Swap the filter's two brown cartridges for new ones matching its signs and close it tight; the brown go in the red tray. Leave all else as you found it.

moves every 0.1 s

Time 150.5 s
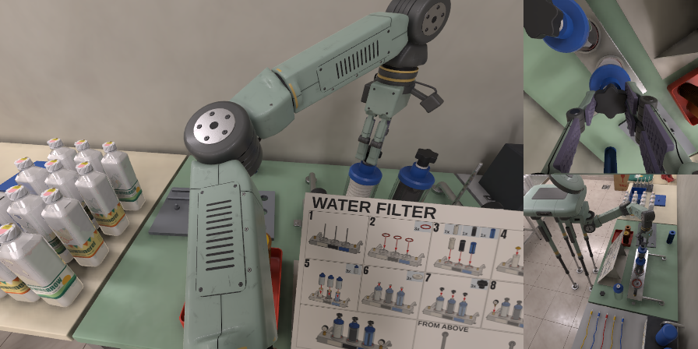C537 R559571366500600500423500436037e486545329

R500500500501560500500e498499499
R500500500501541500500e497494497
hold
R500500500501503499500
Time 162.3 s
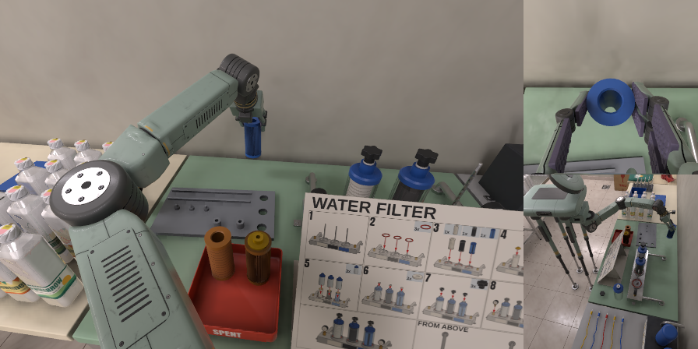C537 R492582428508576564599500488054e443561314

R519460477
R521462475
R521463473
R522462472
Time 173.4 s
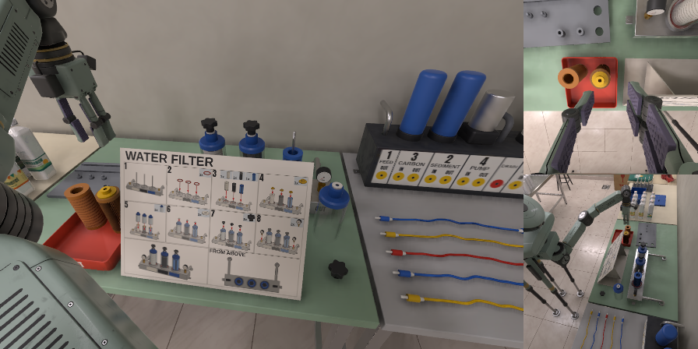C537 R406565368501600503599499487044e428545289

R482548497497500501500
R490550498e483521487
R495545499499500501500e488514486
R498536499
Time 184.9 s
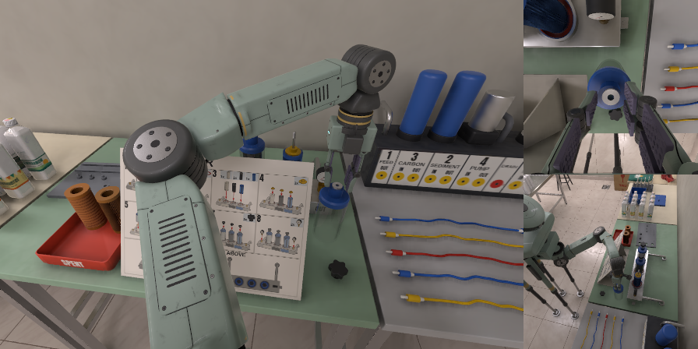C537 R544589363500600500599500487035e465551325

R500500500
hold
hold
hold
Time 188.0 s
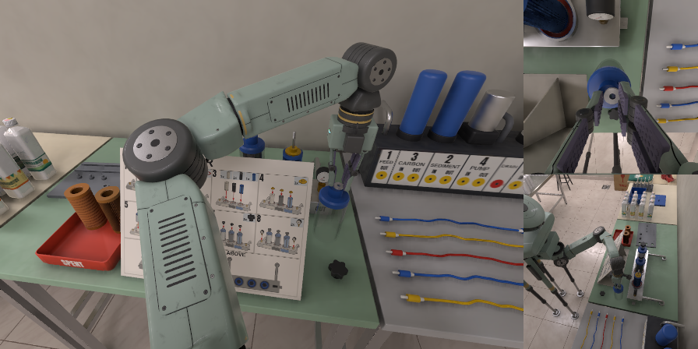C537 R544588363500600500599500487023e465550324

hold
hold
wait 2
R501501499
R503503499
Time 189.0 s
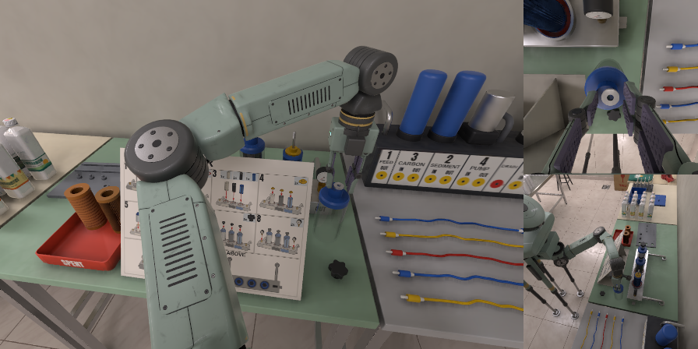C537 R545589362500600500599500487033e465551325

R500501500500500500486
hold
hold
hold
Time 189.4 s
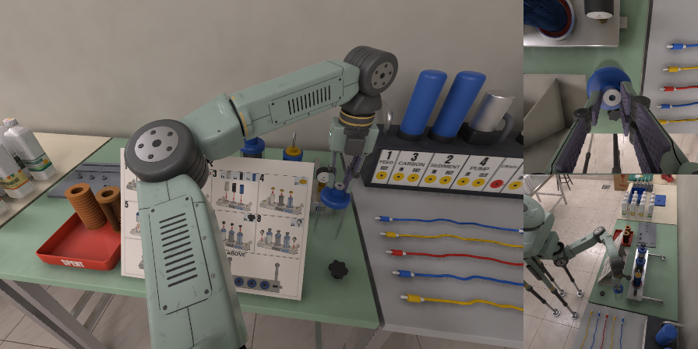C537 R545589362500600500599500487022e466551325

hold
hold
R500502500500500500496
hold
hold
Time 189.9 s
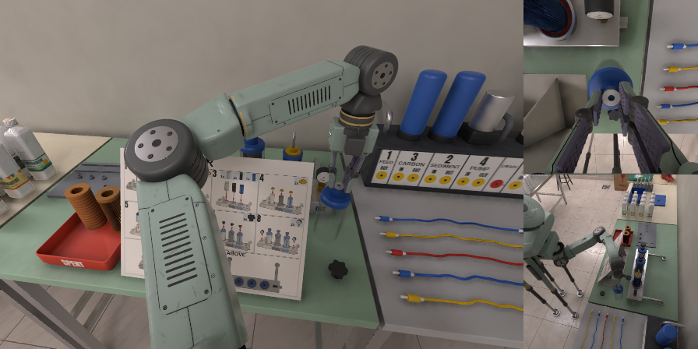C537 R544589362500600500599500487022e466551325

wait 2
R501501501
R500500502
R499500501
R498499500
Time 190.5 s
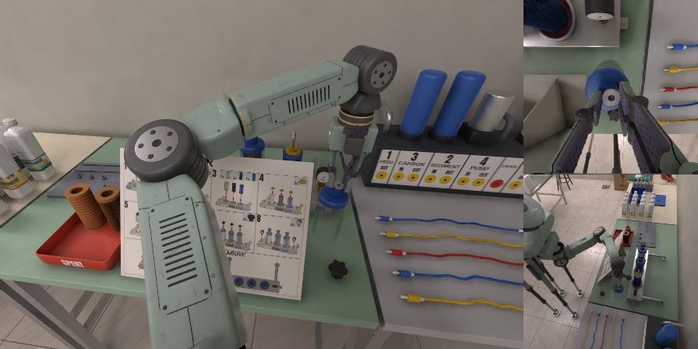C537 R544589363500600500599500487022e465551325

R498499500
R498499501
hold
hold
hold
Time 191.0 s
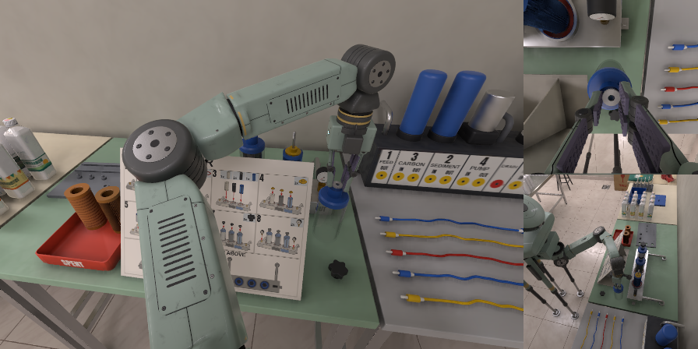C537 R544589363500600500599500487022e465550324

R498500499
R497500498
hold
hold
R500501500
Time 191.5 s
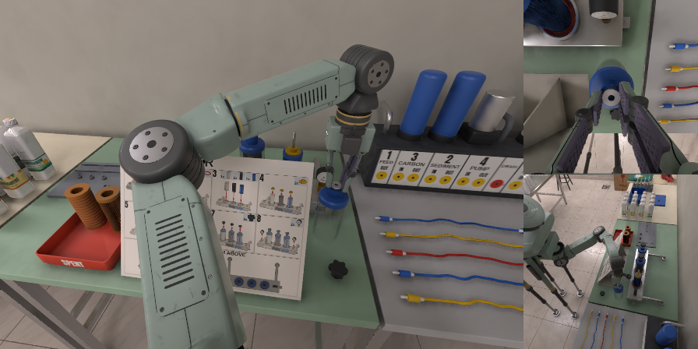C537 R543589362500600500599500487022e464550324

hold
hold
R500500500500500500512
hold
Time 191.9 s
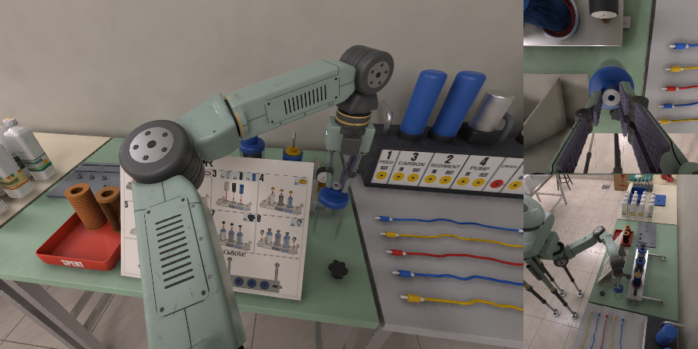C537 R543589362500600500599500487024e464551324

hold
hold
R500499500
R500494500502500499500
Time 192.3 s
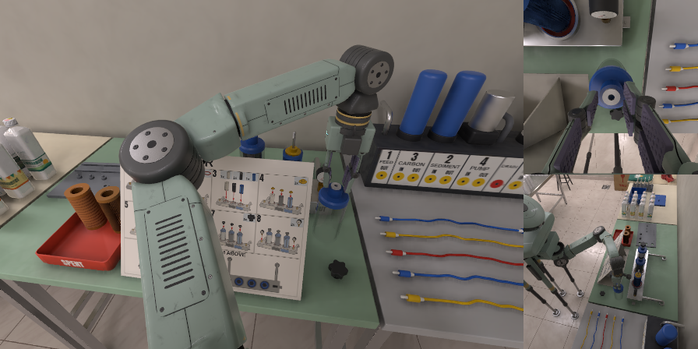C537 R543589362500600500599500487034e464550324

R500489499504500499520
R500490499507500499500
R500496499509500499500
R500498499511500498500
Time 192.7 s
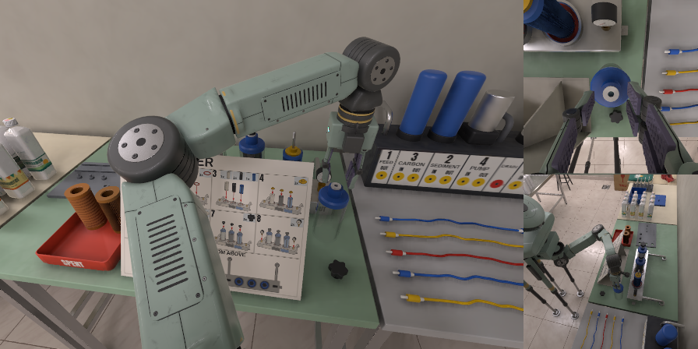C537 R543586362501600510599500487047e462548322

R500498499511500498500
R500498499511500499500
R500499499511500499500
R500499499510500499500
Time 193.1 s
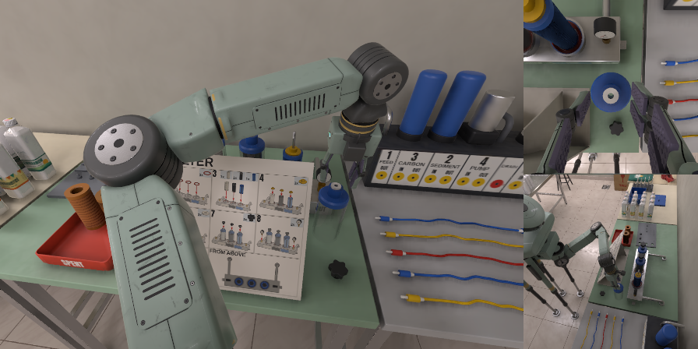C537 R543585362503596527599500487054e457546318

R500498499508500498500
hold
hold
R500500500500500500500
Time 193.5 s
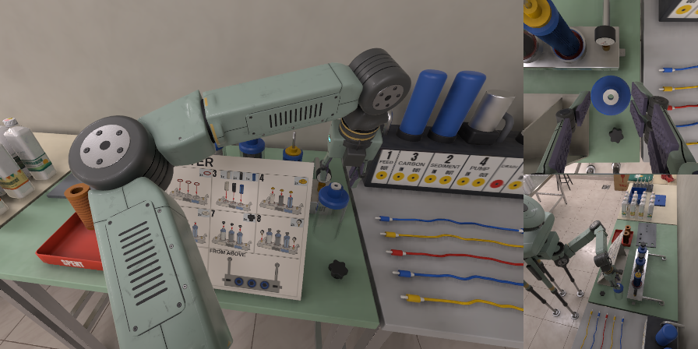C537 R543584361505594534599499488054e455546317

hold
R500501499
R500509500
R500518500
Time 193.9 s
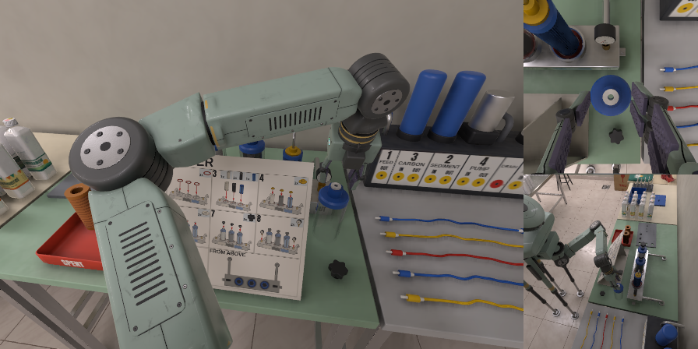C537 R543587361505594534599499488054e454546317

R500521500
R500517500e499509503
R500510500e500508503
hold
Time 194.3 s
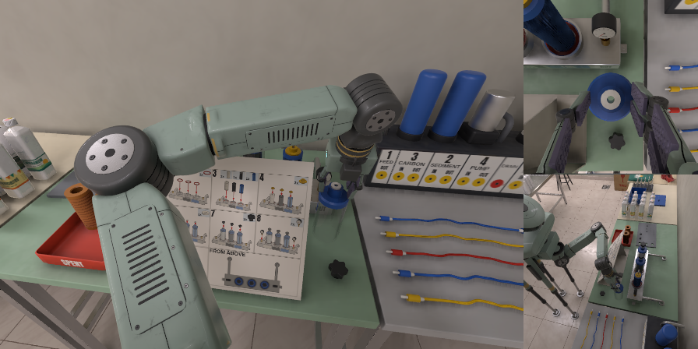C537 R543593361505594534599500488054e454550318

R500500500
R500500500501500500470
R500500500
hold
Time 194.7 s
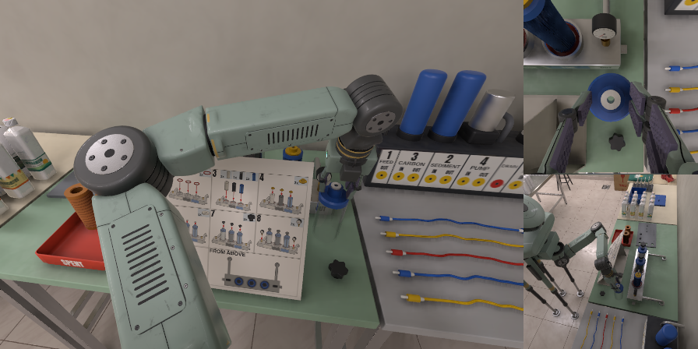C537 R543593361505594535599500488047e453550318

hold
hold
hold
hold
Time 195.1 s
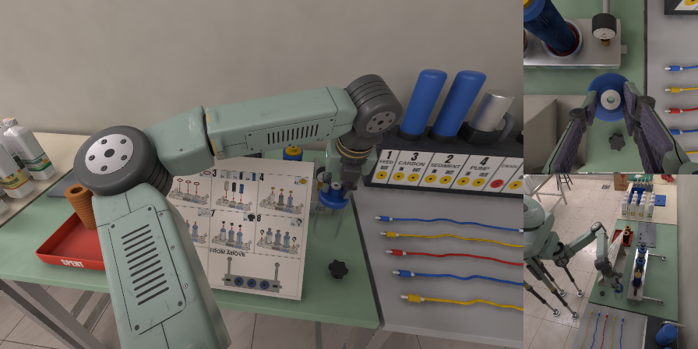C537 R543593361505594534599500488033e453550318

hold
R500497500
R500483500
R500467500
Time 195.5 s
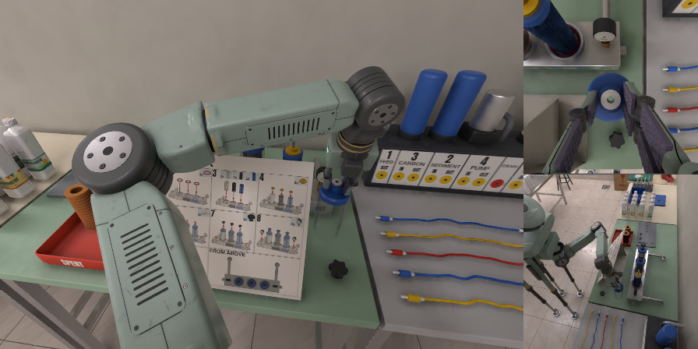C537 R543588361505594534599500488033e454549317

R499455500
R499451502
R497449505
R495451508500500501500
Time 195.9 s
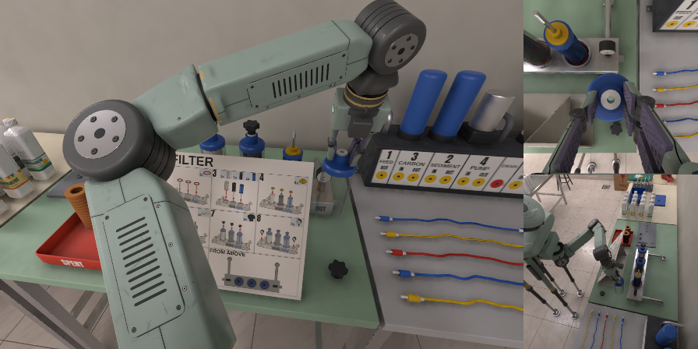C537 R542567363505594534599500487033e457540315

R492452511
R491453514
R488454518e511487497
R487456520
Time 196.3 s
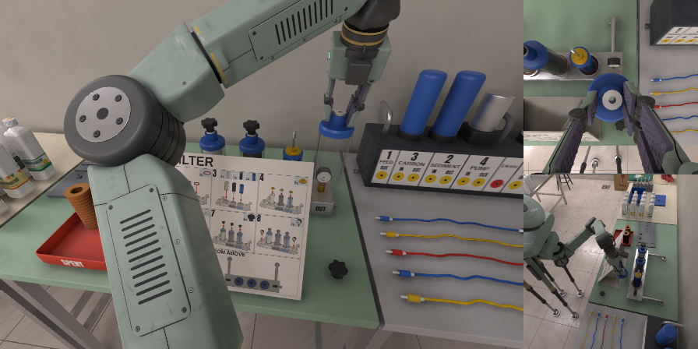C537 R537547369504594533599500487033e462533313

R484458523
R483460525
R481464528e519493503
R480466531e524498508
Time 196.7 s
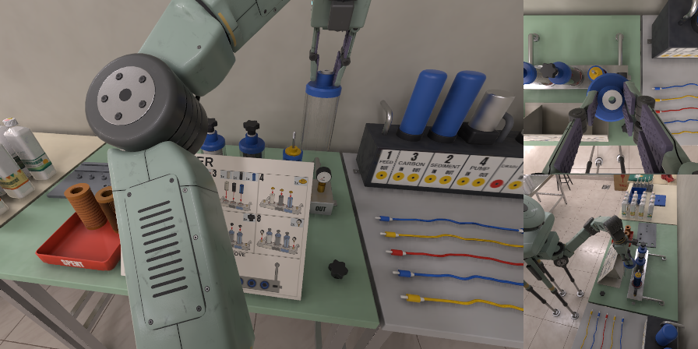C537 R529531380504594533599500487033e470527313

R480476531e522501509
R481487529e517502507
R483504524e504508507
R486520520e491514507
